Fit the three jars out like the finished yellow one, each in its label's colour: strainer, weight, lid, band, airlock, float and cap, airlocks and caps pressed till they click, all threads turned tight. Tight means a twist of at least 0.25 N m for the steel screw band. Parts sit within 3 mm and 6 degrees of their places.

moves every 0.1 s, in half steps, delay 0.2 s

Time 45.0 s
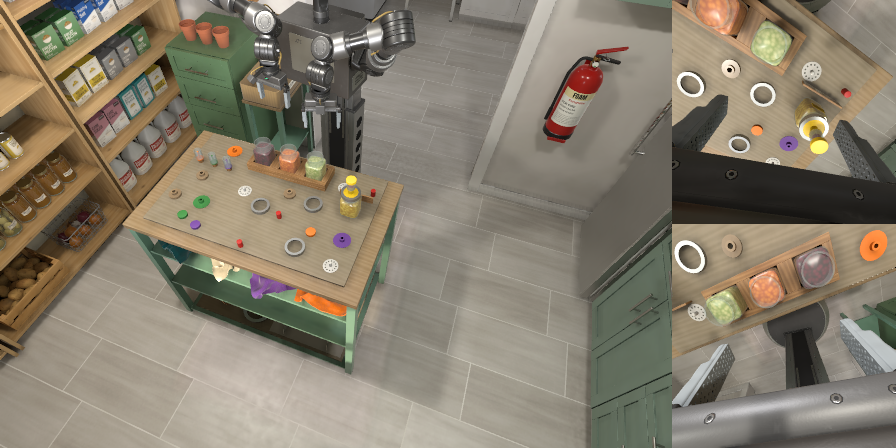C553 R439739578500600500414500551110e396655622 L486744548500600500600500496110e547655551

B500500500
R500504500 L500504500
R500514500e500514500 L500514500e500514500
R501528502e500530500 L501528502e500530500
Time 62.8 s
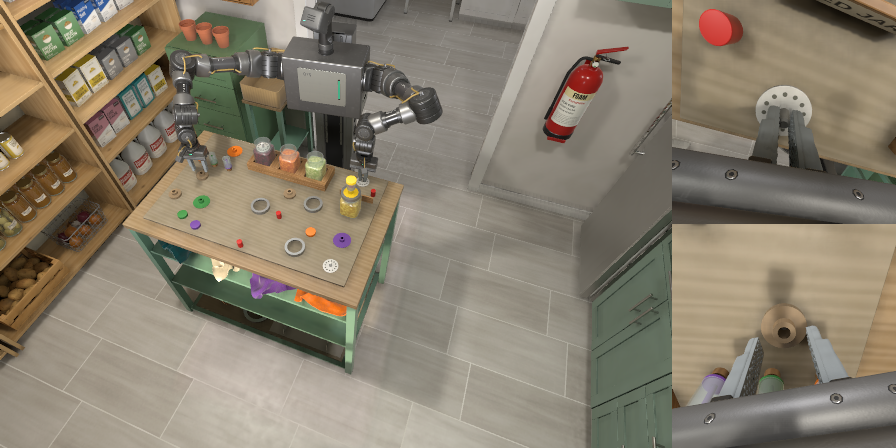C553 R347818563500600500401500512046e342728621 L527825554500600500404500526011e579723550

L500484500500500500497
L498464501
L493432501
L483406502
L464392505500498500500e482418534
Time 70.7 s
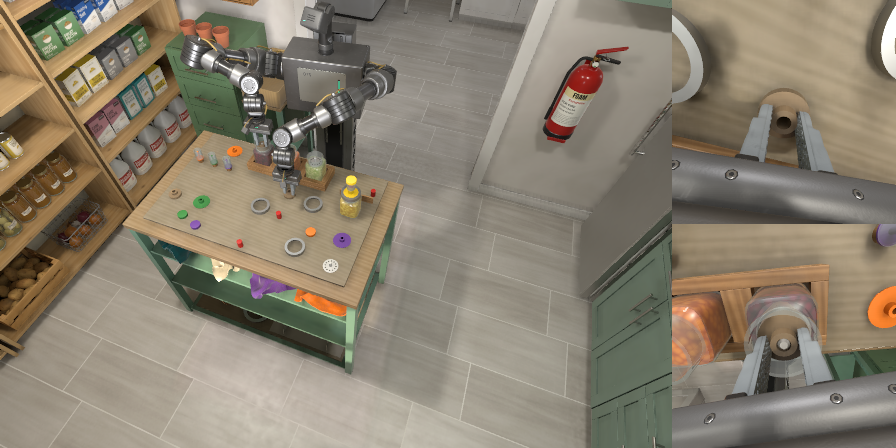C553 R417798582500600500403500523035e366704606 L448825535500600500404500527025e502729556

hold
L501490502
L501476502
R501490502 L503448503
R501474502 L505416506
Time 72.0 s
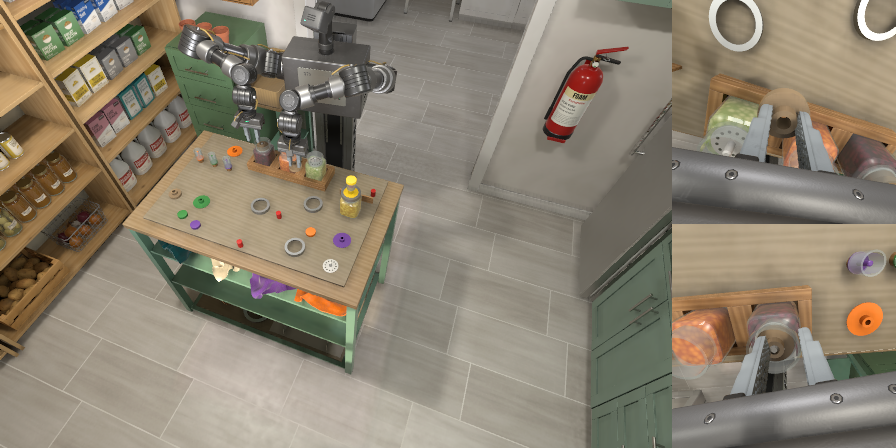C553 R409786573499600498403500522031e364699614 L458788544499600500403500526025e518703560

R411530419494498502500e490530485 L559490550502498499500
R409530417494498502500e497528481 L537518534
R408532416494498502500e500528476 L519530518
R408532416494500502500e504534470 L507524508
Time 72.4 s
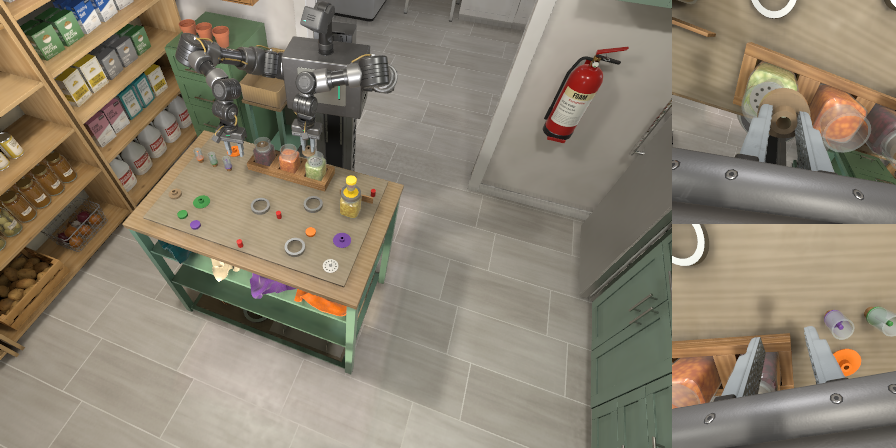C553 R391792558499600495402500521042e360706611 L472780556500600499403500524025e533696561

R410532414491498502500e503546463 L501510502
R411530419e507552459
R415536420493498504500e512558453
R419552425e517566453
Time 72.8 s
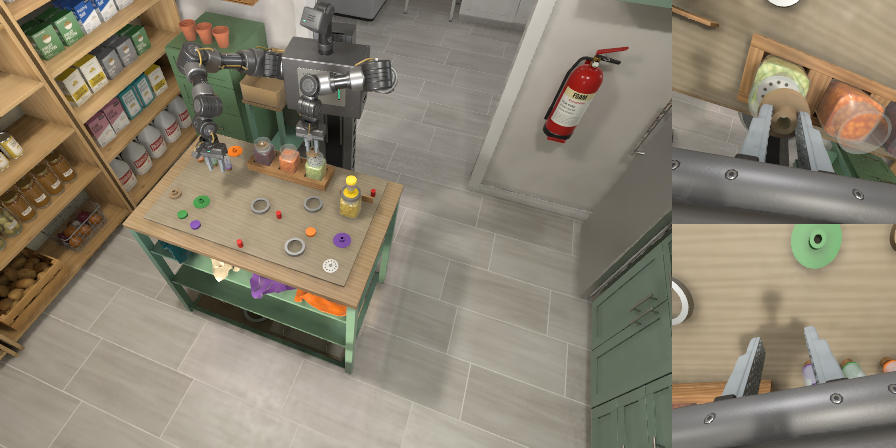C553 R373798541499600492402500520042e360713605 L474785558500600500403500523025e535698559

R436568439494498502500e514572456
R459576459e507574468
R479566479496500501500
R493546492
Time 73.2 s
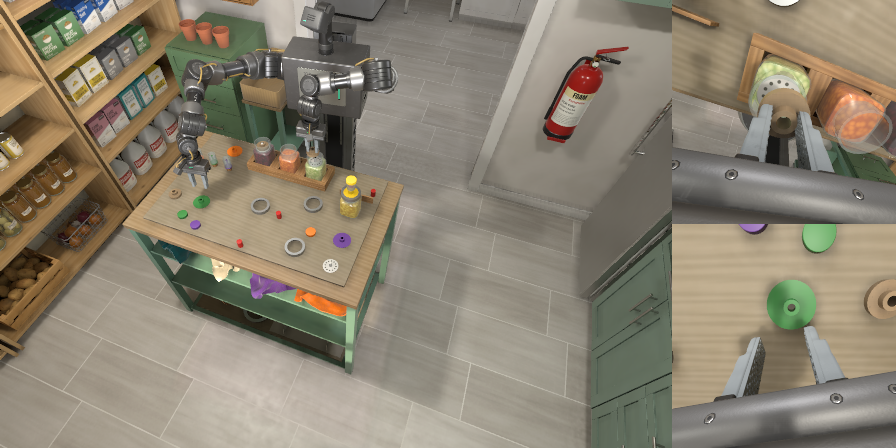C553 R357807527498599488402500519042e364725596 L474785558500600500403500523025e535698559

R499524498
hold
L502500499
hold
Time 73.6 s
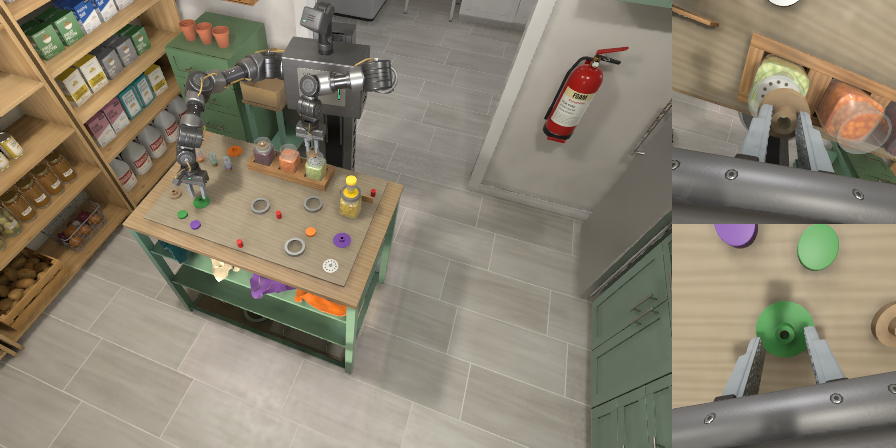C553 R354817524497599487402500519042e363734593 L474785558500600500403500523025e535698559

R500500500
R500500500
hold
R500502500 L501502502
R500516500 L508512503
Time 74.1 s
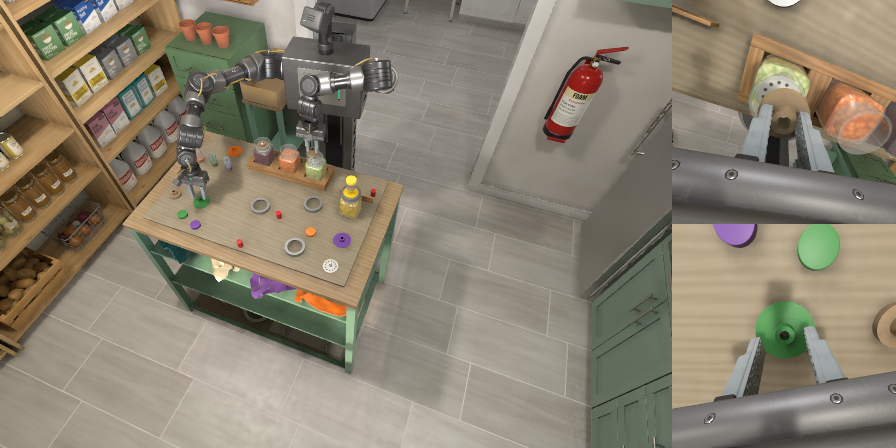C553 R354818524497599487402500519042e363734593 L474785558500600500403500523025e535698559

R500530500 L512522505
R500534500 L511532504e504514489
R500530500 L504538502e498518489
R500520500 L501542502e493524485
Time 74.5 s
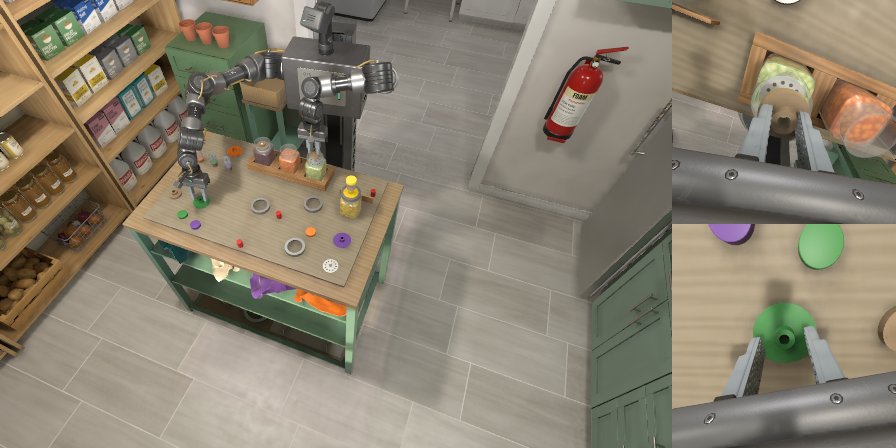C553 R354822524497599487402500519042e363737593 L476789559500600500403500523025e536700557

R500508500500500500474 L501540502e493524485
L500530500e494516490
L500518500
L500506500
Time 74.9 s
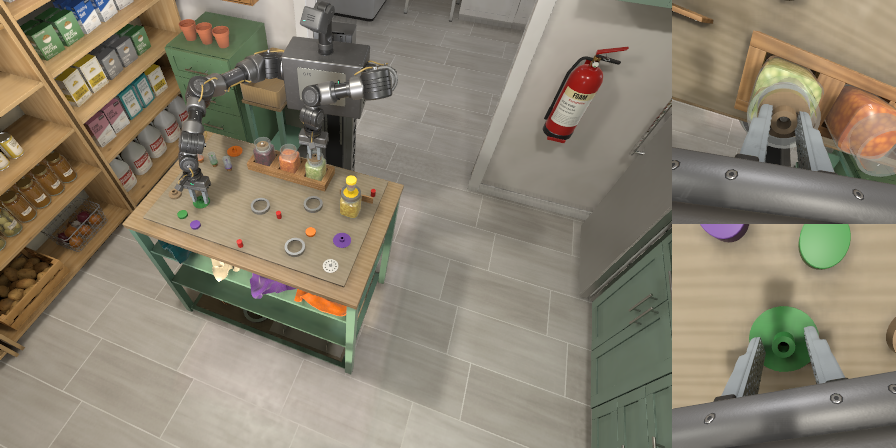C553 R354825524497599487402500519042e363738592 L476796559500600500403500523025e534704555

L500500500500500500510
L500500500500500500506
hold
hold
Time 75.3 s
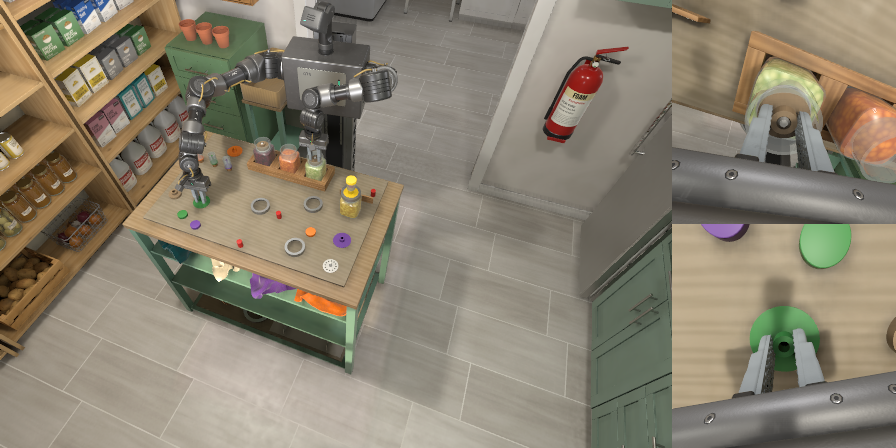C553 R354825524497599487402500519020e363738592 L476798559500600500403500523026e534705554

R500496500
R500484500
R504464502 L501496502
R515434505 L501482502
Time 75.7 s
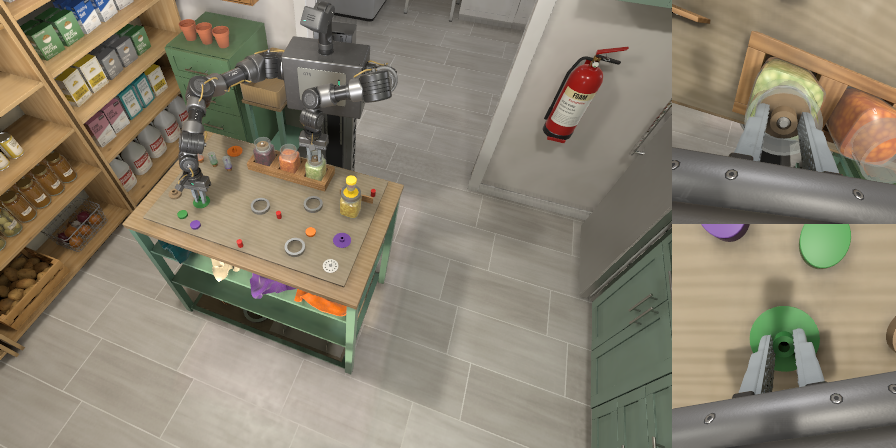C553 R354824524497599487402500519020e363738592 L476798559500600500403500523031e534705554

R530410511 L502466499
R560410520 L501446492496500501500
R583424529 L502436477494500502500
R601444534500502500500 L502454448491500502500
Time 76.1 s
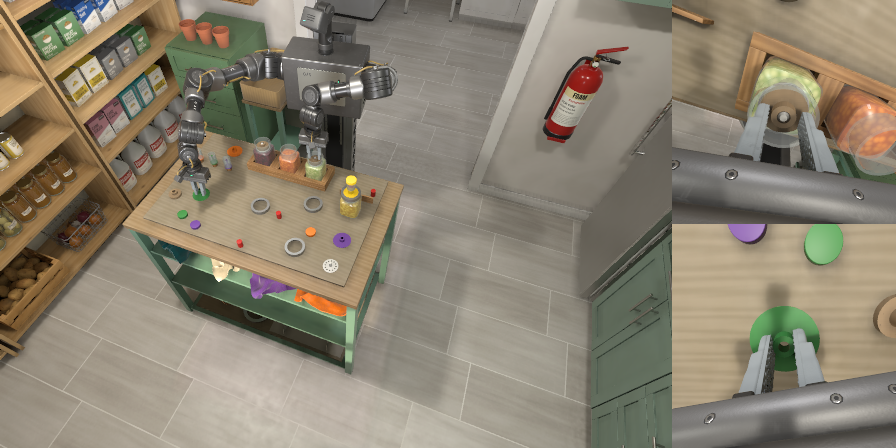C553 R360809526497599486402500519020e363728596 L476792558500600499403500523031e535702556

R610460535e506462513 L503484418489500502500
R615470535e519454507 L505512393487500503500
R615474535e527454500 L506524381487502503500
R615472538e530460495 L507528377485502505500
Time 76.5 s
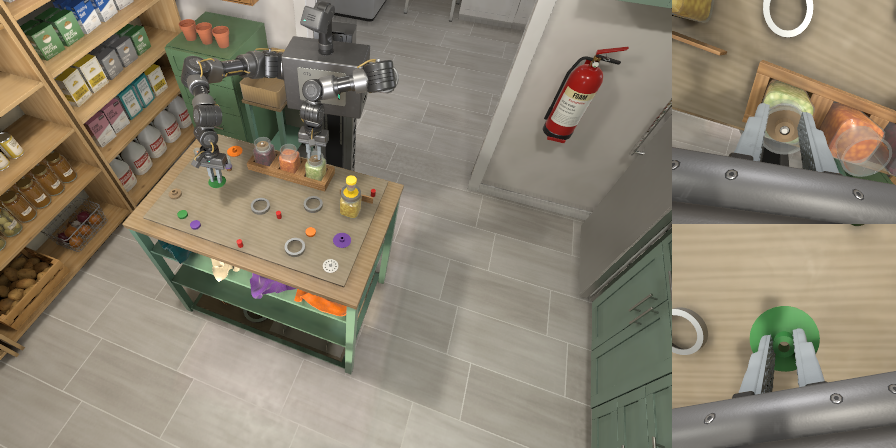C553 R379800532497599486402500520020e362721599 L476786547498600493403500524031e537699558

R615472538e540456492 L507528377484502503500
R615472538502502499500e549456489 L509530376483502504500
R616472539e553460485 L510532375483502504500
R616472539 L514534376483500504500
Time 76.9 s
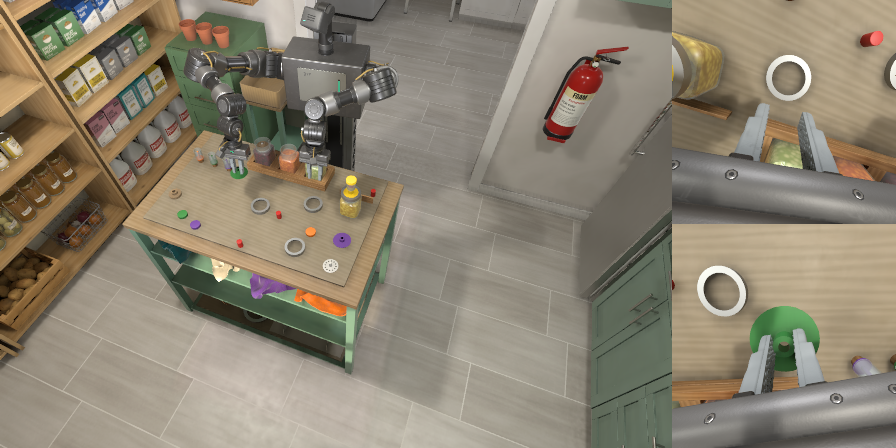C553 R401795539497599486402499520020e368713598 L477791522496599484403500525031e537704554

R617470537 L516536378481500503500
R614472536e569462485 L517536379480502504500
R615470538500502500500e580450491 L519536378478502506500
R613470539e581456493 L523536380480502507500e500562476
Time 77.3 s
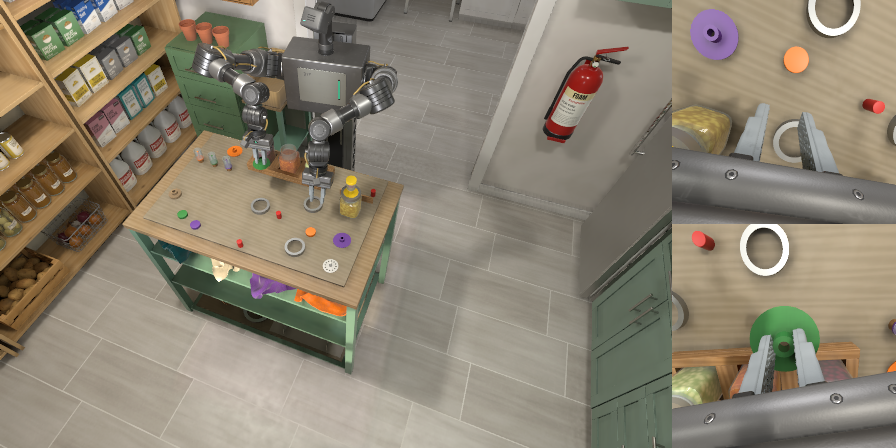C553 R424789547497599486402500521020e379705595 L480798498493596473403500525031e535713550

R616470539e583466492 L526538380480502507500e500574473
R617470537502500499500e583474492 L528540380478502506500e497582476
R612472535e584476493 L530540382478502506500
R600478533 L529540387478502506500
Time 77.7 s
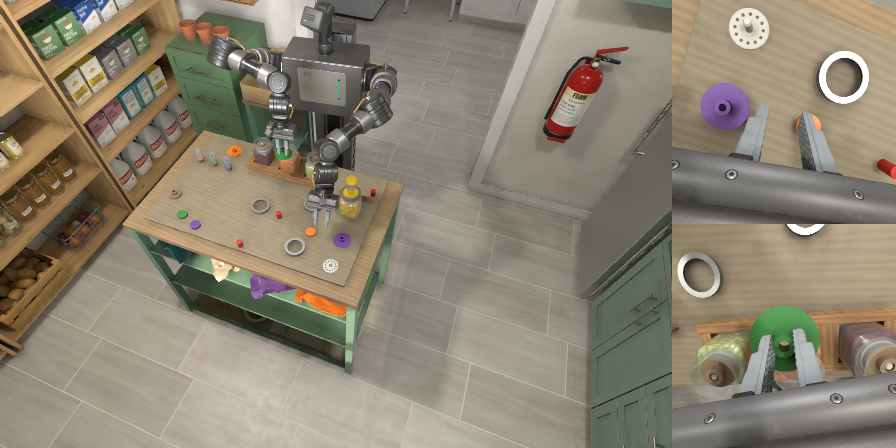C553 R447783554496599486402499522020e396697593 L485805474489592461404500527031e534725546

R587486530 L532538393478502506500
R561508521 L527534413481502506500
R535526512500502500500 L520526435485502505500
R514528504 L511516461490500504500
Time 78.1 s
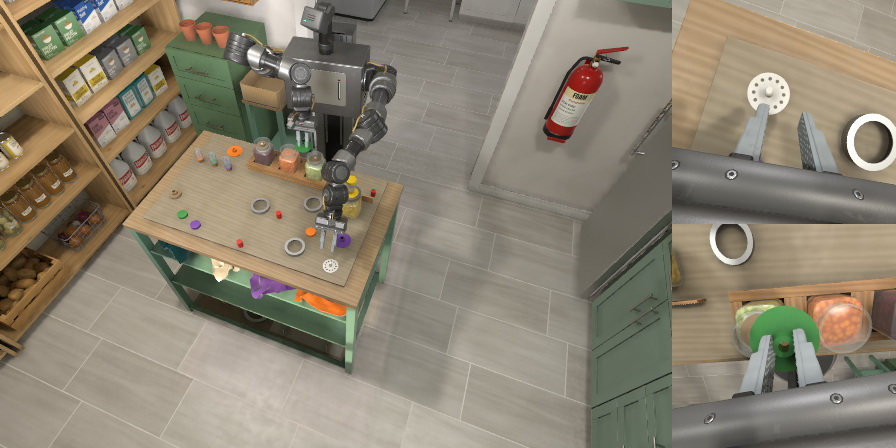C553 R467779560496599487402499522020e412693592 L491813452485585450404500528031e530740543

L503508482e490526501
R498504501 L500502494497500500500e493514501
R500500503 Le494508502
hold
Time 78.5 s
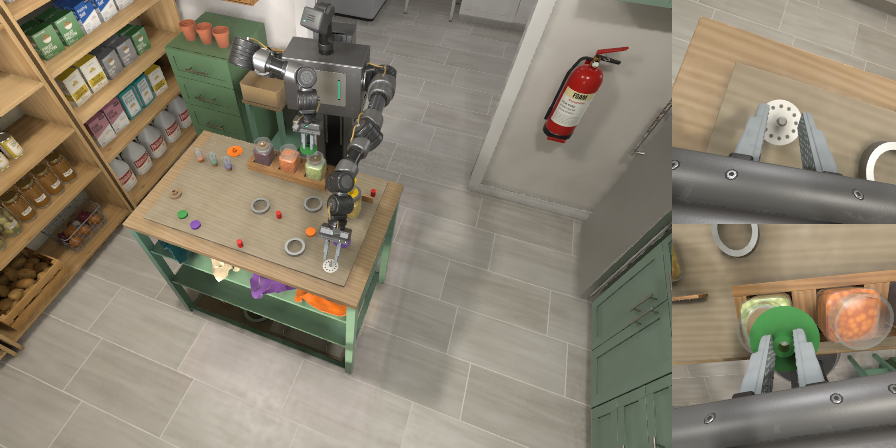C553 R469783561496599487403499523020e416695589 L493816445483582445404499529031e527749543

hold
hold
R512508495
R523518490
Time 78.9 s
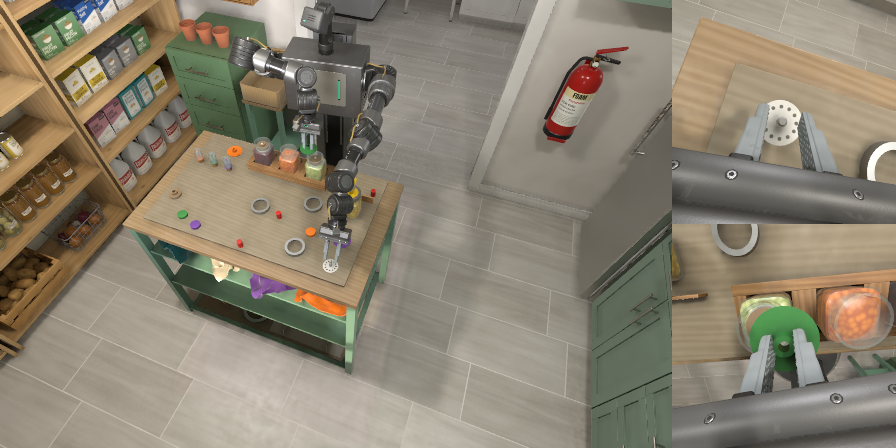C553 R469783561496599487403499523020e416696590 L493816445483582445404500529031e526750543

R532526488
R531528487
R521528490499500498500
R507524496 L498498501
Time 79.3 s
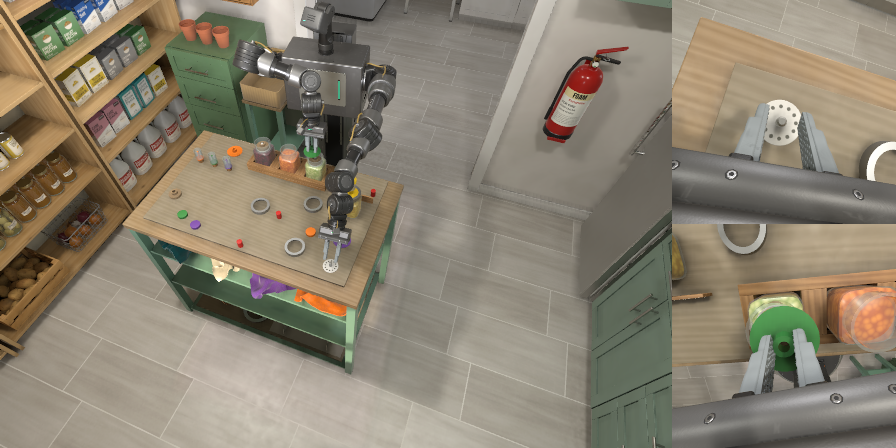C553 R474787559496599487403499523020e420698588 L493816445483582445404500529031e526750543

R498520501
R498518501
hold
R501506502
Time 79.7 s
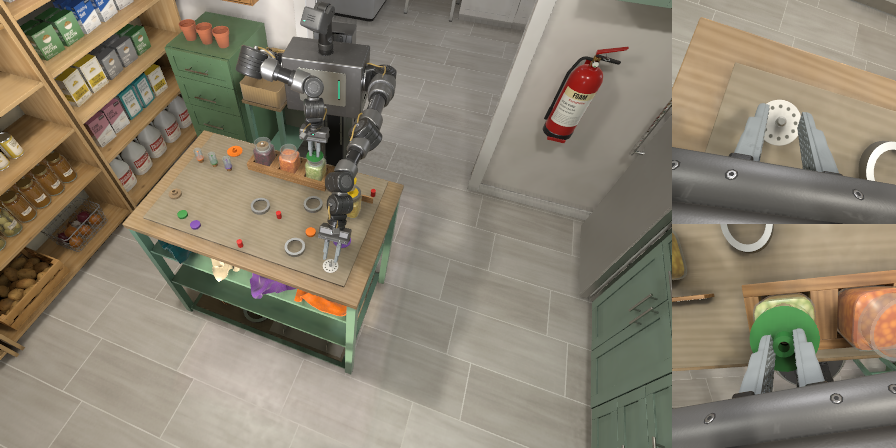C553 R476792559497599486403500523020e422702585 L493816445484582445404500529031e526750543

hold
hold
R500502500500500500511 L498516501
L497530500
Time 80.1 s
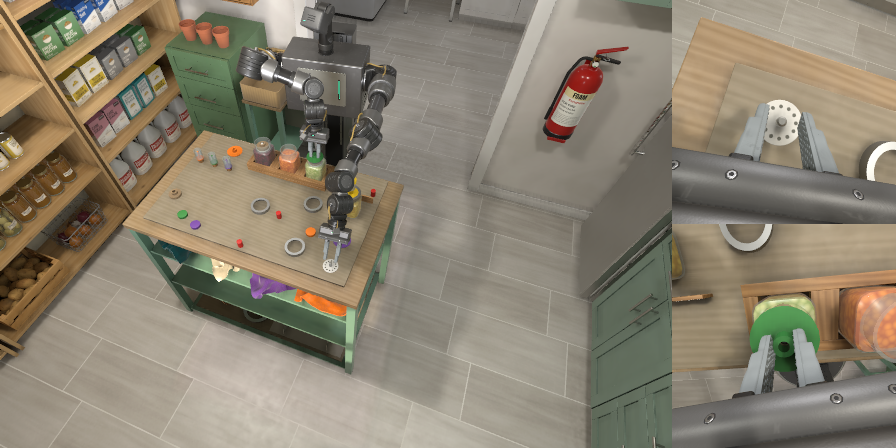C553 R476793559497599486403500523020e422702585 L493816445483582445404500529031e526750543

L497540500
R500498500 L499536498
R500484500 L500522500
R498466501 L498508501500500500477
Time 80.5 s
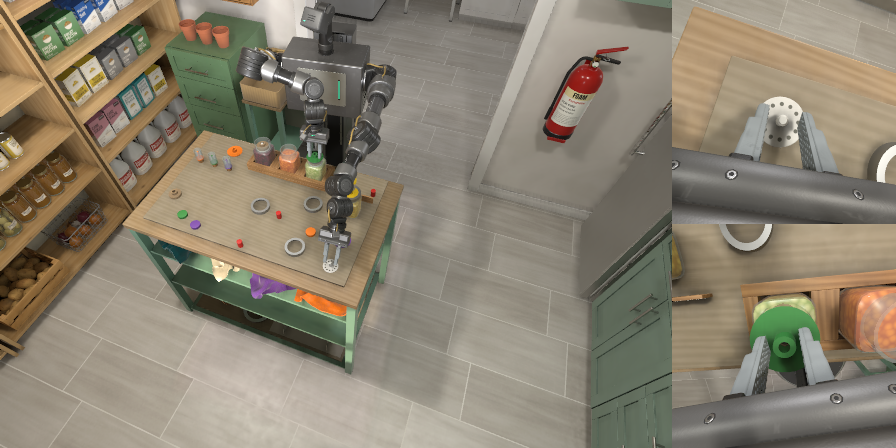C553 R476793559497599486403500523031e423702584 L493822445483582445404500529031e524756543

R489446499e488464523 L500498500
R473440497e475458529
R444460493500498500500
R416492488501498502515 L498500501
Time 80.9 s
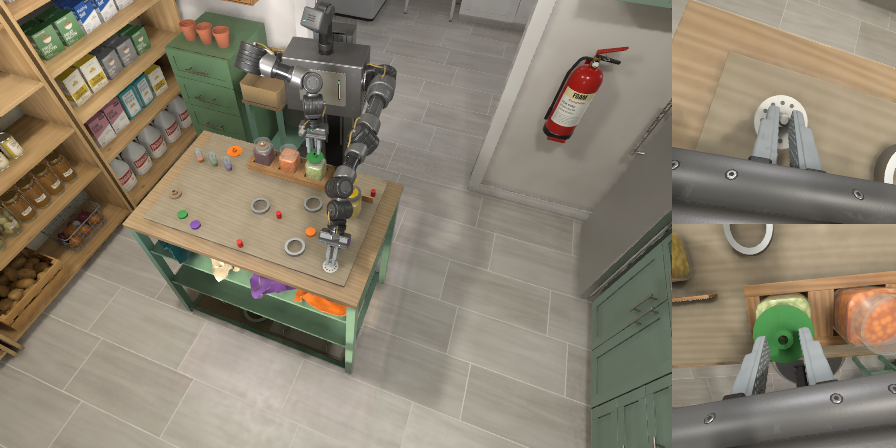C553 R474784558497599486403500523031e420696589 L493823445483582445404500529011e524757543

R392516482501498502500
R385526481502498499500 L500498500
R381528482 L500484503
R382528483500498500500e405520519 L498470507
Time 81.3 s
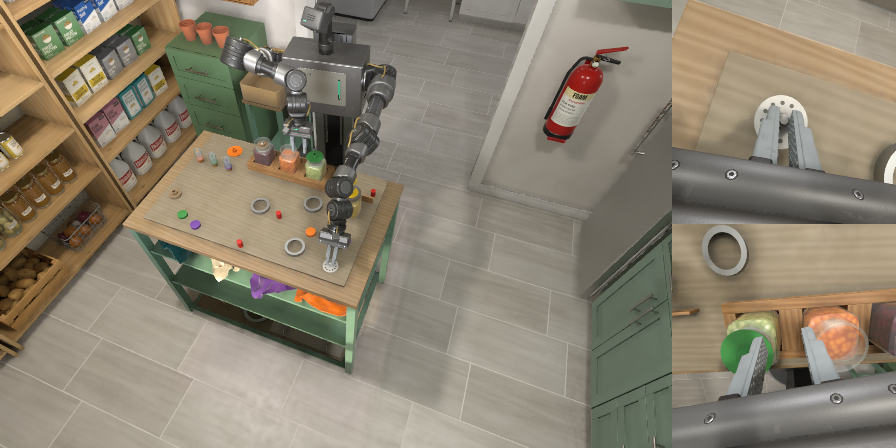C553 R457784556497599486402500522044e409696590 L493823445483582445404500529011e524757543

R382528483e413520522 L489464530500504500500
R382528483498498501500e415524524 L479462558500506500500e582434487
R382528483500498500500e414528527 L471458586500510500500
R382528483500498500500e421528528 L462460602500512500500
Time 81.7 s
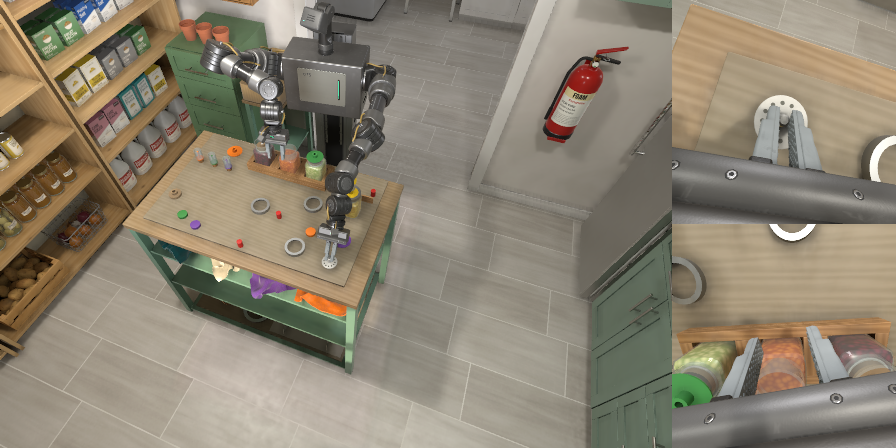C553 R431791552497599487402500520046e384702594 L491817451483582445405500530011e534746541

R381530482498498501500e428528530 L459462612500512500500
R381530482498498501500 L456464615500512500500
R382530483 L458464616503512500500
R384528482500498500500 L459466615503512500500
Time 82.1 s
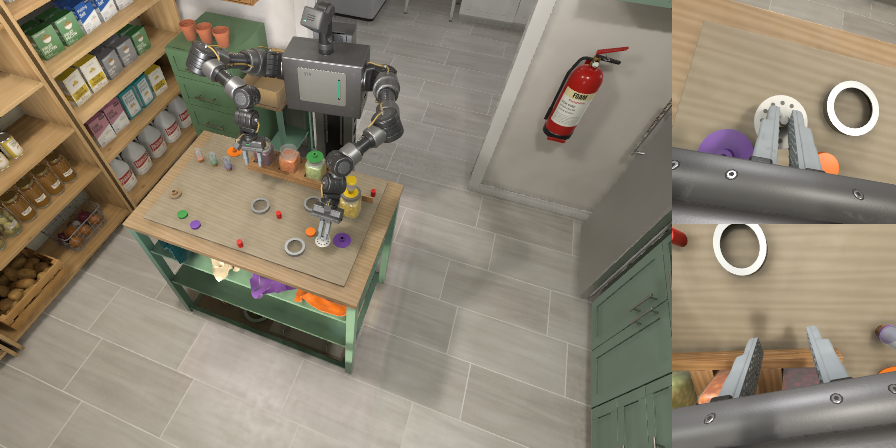C553 R410796548498599486402500519046e373706599 L484810469479581446407500537011e546737541

R384528482 L459466612503512500500
R382528483498498501500 L458466613502512499500
R382528483498498501500e457540521 L458466613502512499500
R381528482 L458466613500512500500
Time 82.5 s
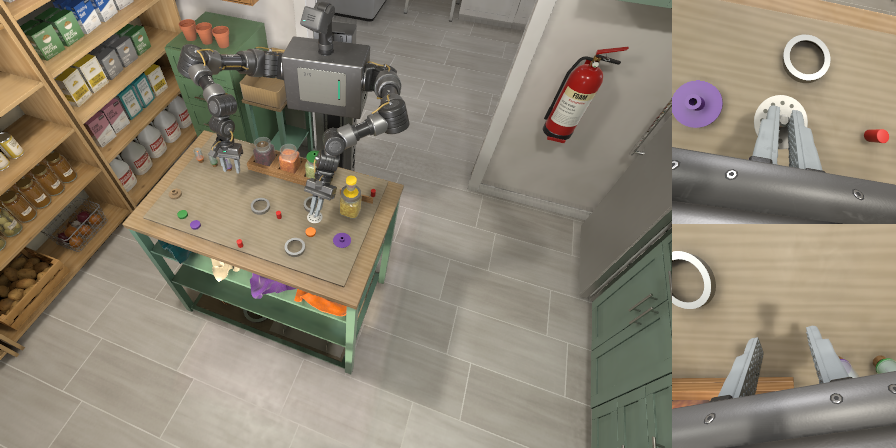C553 R386802545498599487402501517046e361713605 L476803492474582448410500544011e551729543

R381530482500498500500e469544511 L459466615503512500500e472454516
R384528482e476544505 L458468613503510500500
R384528482498498501500 L458466613502510499500e454442527
R382528480498498501500e492542491 L458466616502512499500e447440530
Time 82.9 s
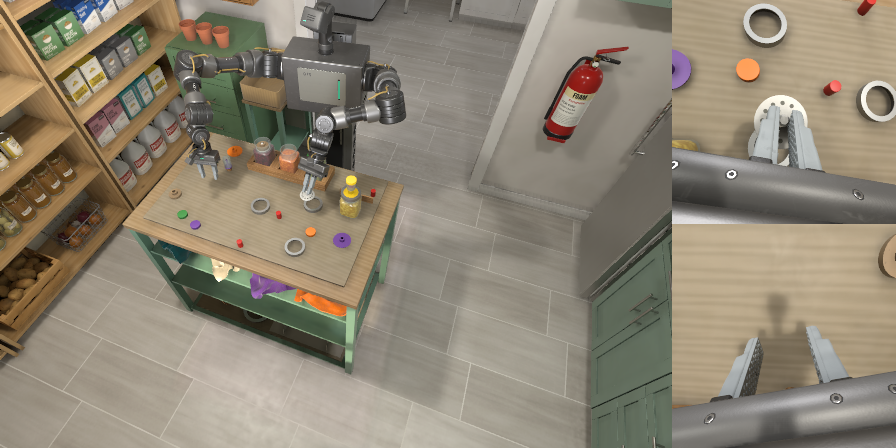C553 R359809541499599487401501516046e352723609 L467795517470581451415500552011e546718547

R384528482e500544482 L459466615502512499500e447442533
R388526481498498501500e509548471 L459466615503512500500e442448537
R402524482e518548460 L459466612502510499500
R420520484500498503500 L459466612502510499500
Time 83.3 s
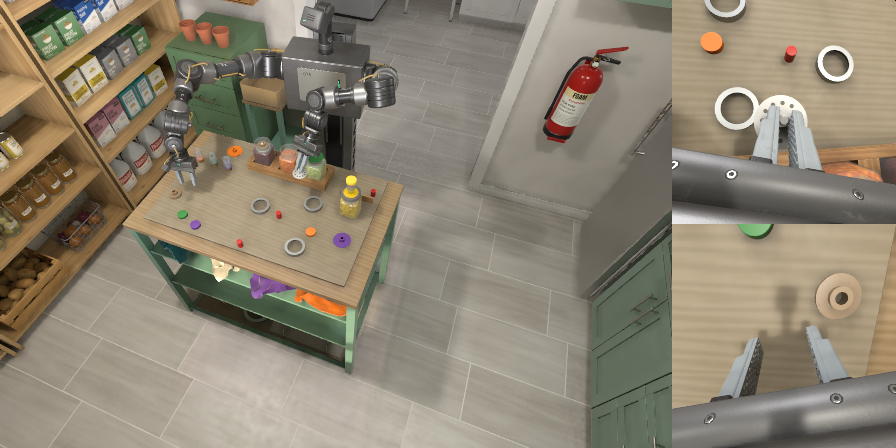C553 R338814538499599487401501515046e351730607 L460788537466581453419500558011e538709551

R448512489 L459466612502512499500
R471506494 L462470609500512500500
R489500496 L469482593500510500500
L475498572502508499500
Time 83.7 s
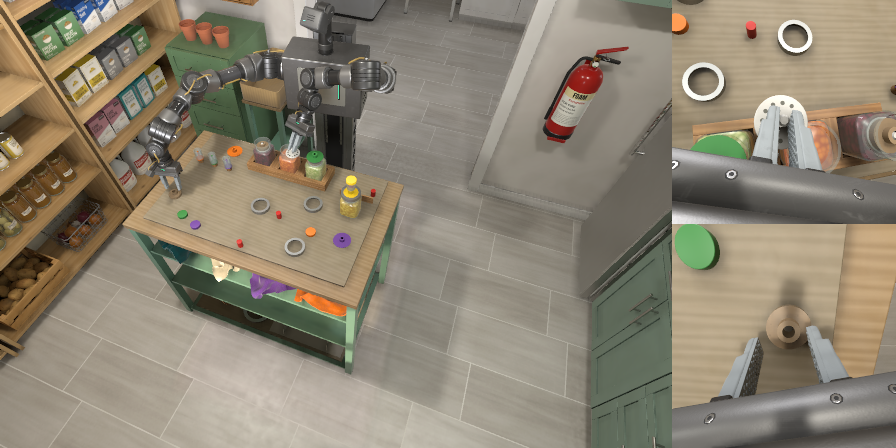C553 R324817536498599487401500514046e355738600 L452781559463582456424500565011e525699560

L483516541503506500500
R502500496 L493526519
L500522506
hold
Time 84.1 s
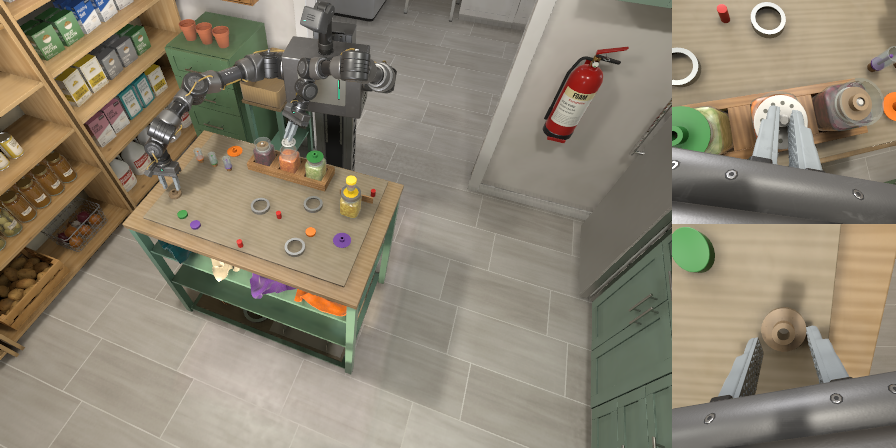C553 R323817536498599486401500514046e356739599 L447782572461582458427500568011e516695567

hold
hold
hold
R500516500 L495510491
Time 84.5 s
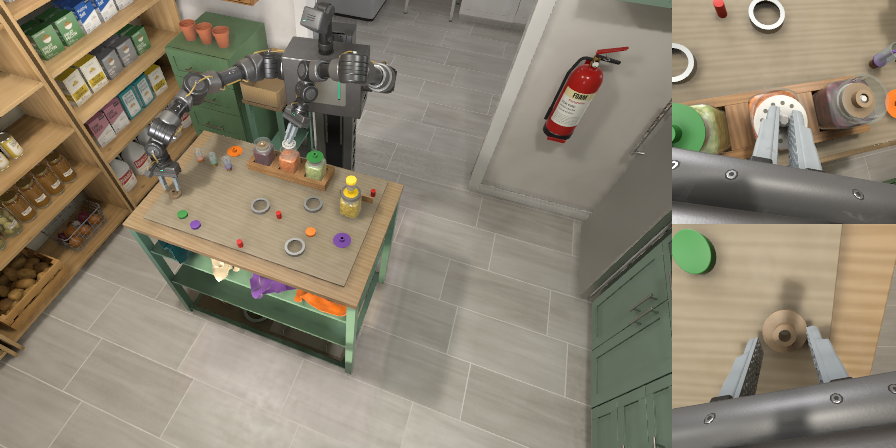C553 R323817535498599486401499514046e356739598 L447784572461582458427500568011e514697567

R500530500 L491522484
R500536500 L493534485
R500530500e497528497 L496540493
R500518500e500520497 L499542498
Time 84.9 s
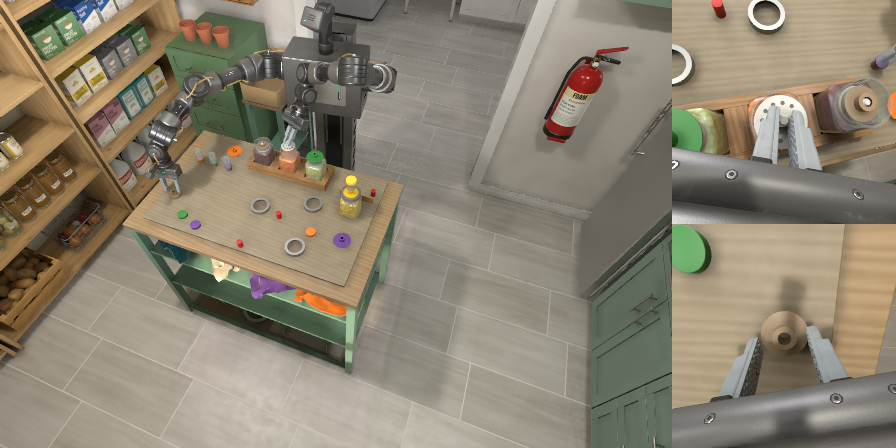C553 R323821535498599486401499514046e356740598 L446786570461582458427500568011e514699565

R500506503500500500475 L501542502
L501534502
R502498499 L503524500
R502500499 L502512499
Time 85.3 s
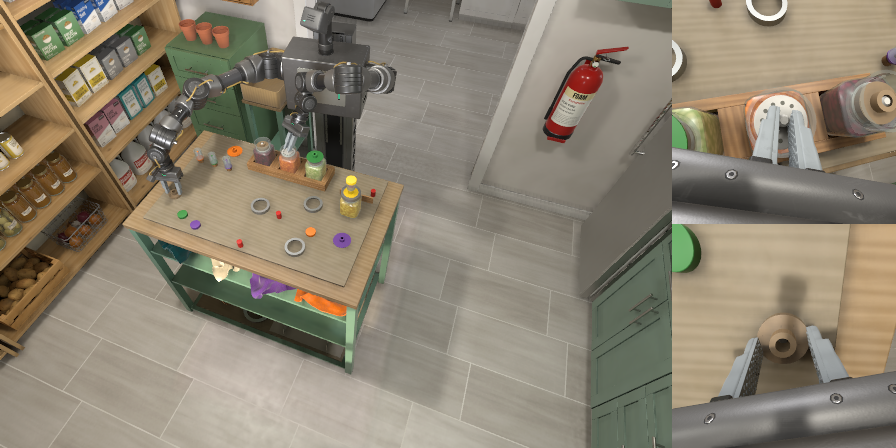C553 R323824535498599486401500514040e356744598 L446795570461582458427500568011e510705563

L500506500500500500508
Le497494505
hold
hold
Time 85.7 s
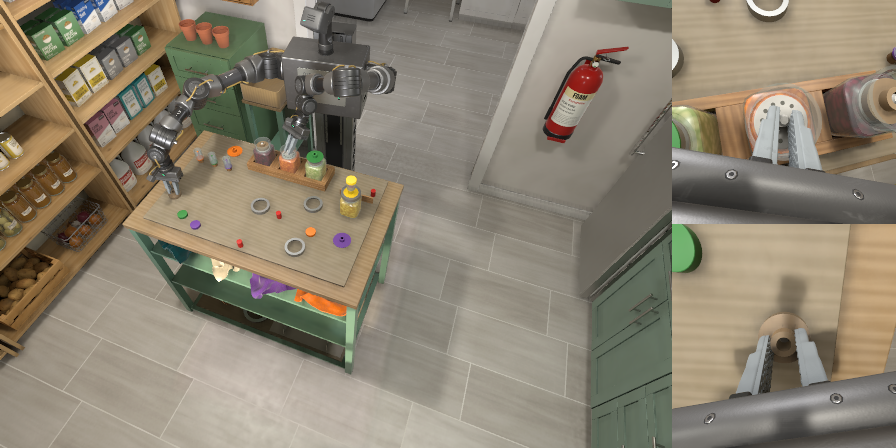C553 R323824535498599486401499514024e356744598 L446797570461582458427500568013e509707562

R500498500
R502484499
R506466500 L500496500
R524442506 L501482502
R546432516500502500500 L503464500
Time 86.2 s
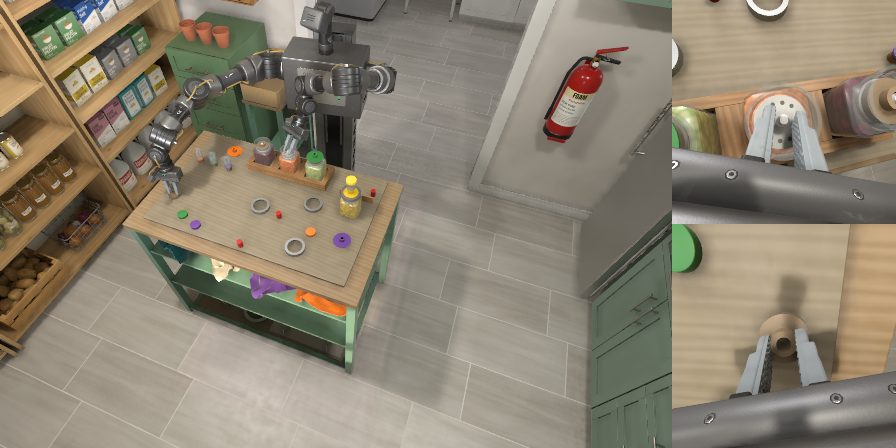C553 R323824535498599487401500514024e356743598 L446797570461582458427500568019e508707563

R576436524 L505442493500502500500
R600450530500502500500 L507430483
R614462531500502500500e475458548 L517446456502504499500
R617466531e489456533 L528474428503506497523
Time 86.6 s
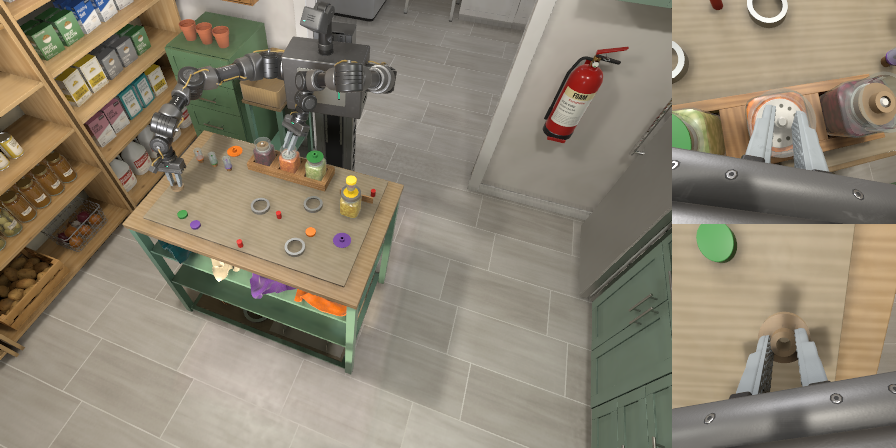C553 R331812538497599486401499514024e351734605 L446791569461582459427500569019e512703564

R617468531502504499500e500456521 L537500402505508496500
R617468531e509454513 L541514388505508496500
R617468534e515454505 L542520387505506496500
R617468534502502499500e523454496 L545520390502506496500
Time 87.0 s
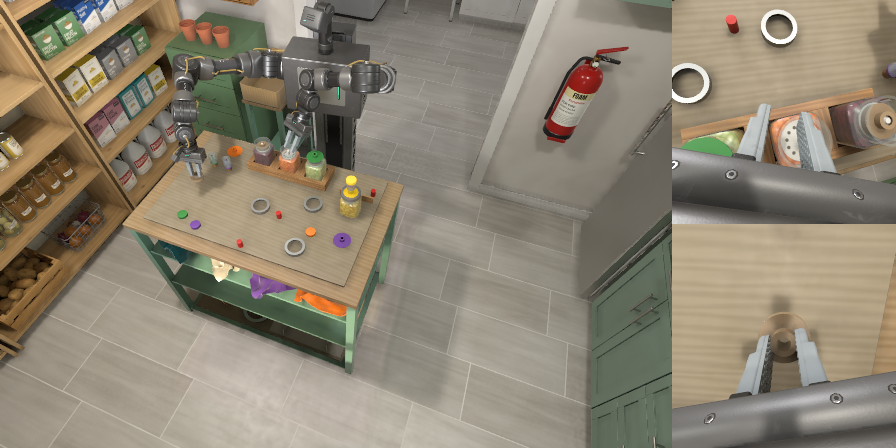C553 R354804544497599486401499516024e348726613 L451784557461583462430500571036e527703557

R617466534500504497500e529452491 L547518393502508496500
R617466534e535454485 L552520392502508496500
R618468532502502499500e541456480 L556522391505508496500
R617468531502502499500e553448478 L557522395505508496500
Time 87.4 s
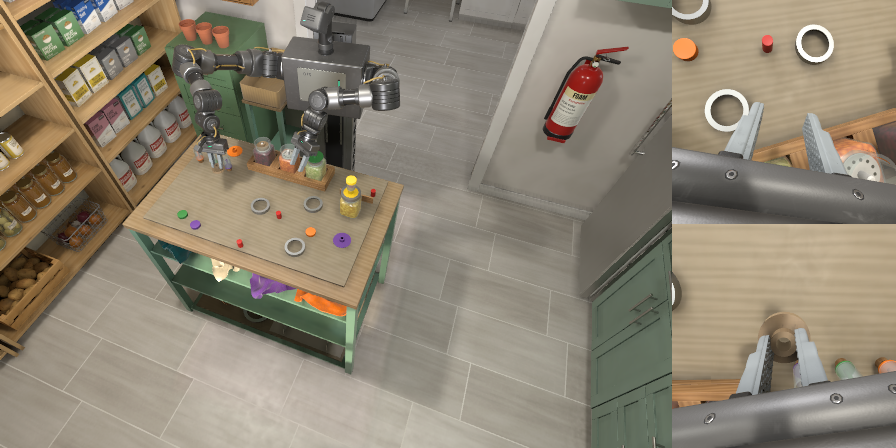C553 R377798550497599485402499518024e352716613 L459788534462586466434500575042e544712549

R618468532502502499500e560444477 L560522395503508495500
R617466534502504499500e563450475 L564522400502510496500
R617466534e564458471 L568522404502510496500
R617468534e569460469 L572522403503508495500
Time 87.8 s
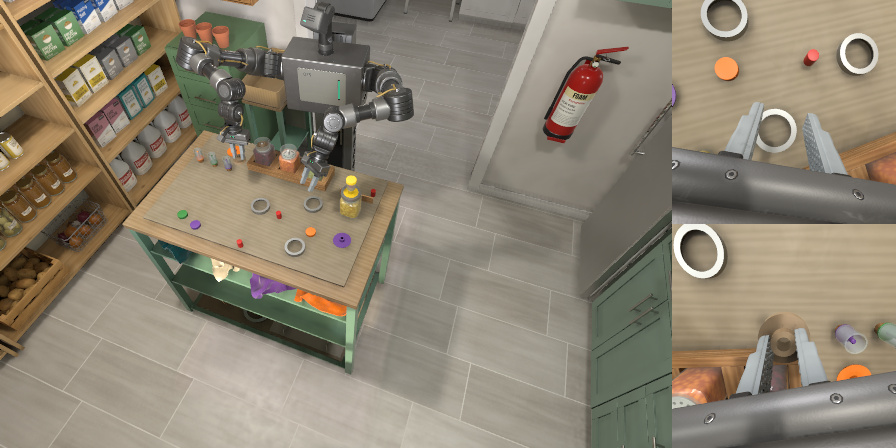C553 R400791556496599485402499519024e361706610 L470793512463588471438500578042e555719546

R618468532502502499500e576460471 L576524405503508495500
R614468531e578462474 L579526411503510495500
R608470530502502499500e579466479 L583528415503510495500
R596478528502502499500 L580534425502510493500
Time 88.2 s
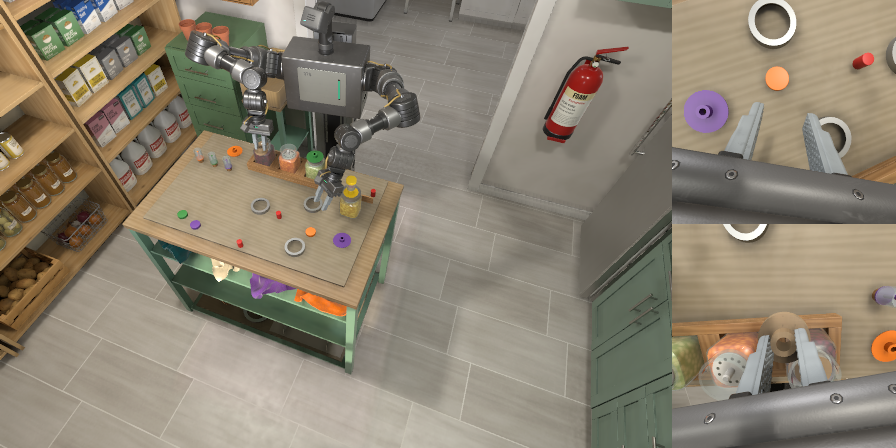C553 R426784564496599486402500521024e379696603 L487798491464590476444500583042e561725545

R571500521502502499500 L567552439502508493500
R546520513 L547570457503506495500
R521526506 L526572475502504496500
R506518500 L511558488
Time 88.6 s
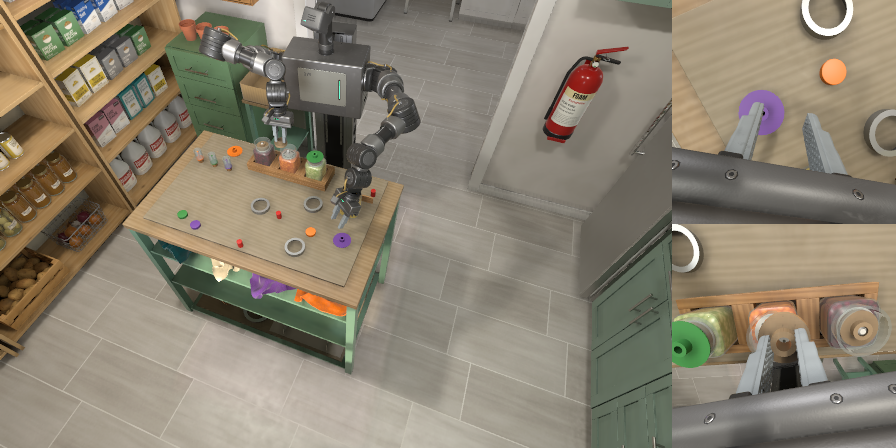C553 R442781568496599486403499523024e389693600 L500805478466592480449500586042e559730543

R500508500 L502534499499502498500
R500502503 L500514503
hold
hold
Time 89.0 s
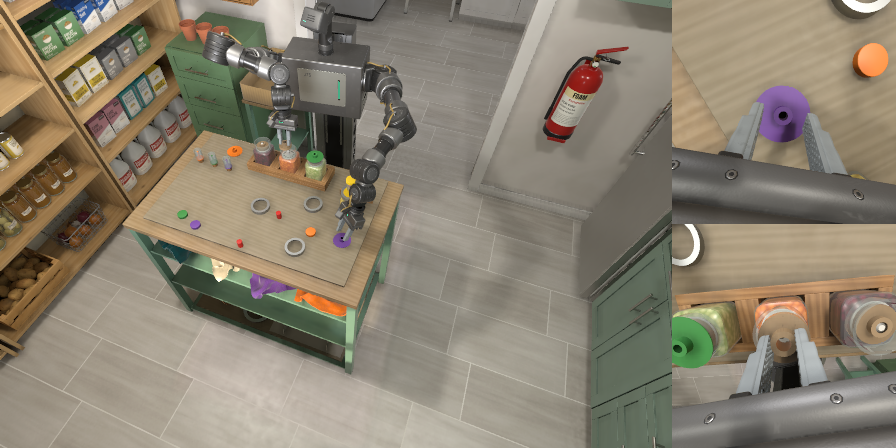C553 R445785569497599487403500523024e392695597 L504817474467593482451500587042e557737541

hold
R507510505 L499514498
R514522509 L496528498
R514534509 L497538500
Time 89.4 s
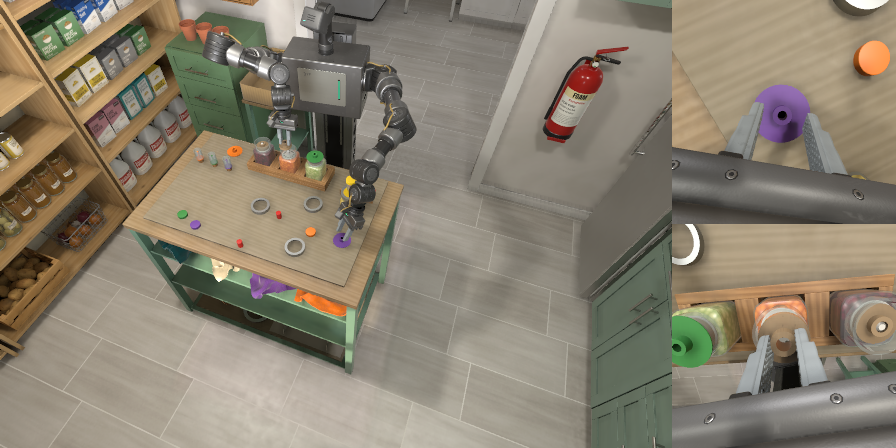C553 R445785569497599486403500523024e392695596 L504817474467593482451500587042e557738541

R507540502 L499532498
R503542500 L502520499
R500540500 L500506500500500500474
R498530501
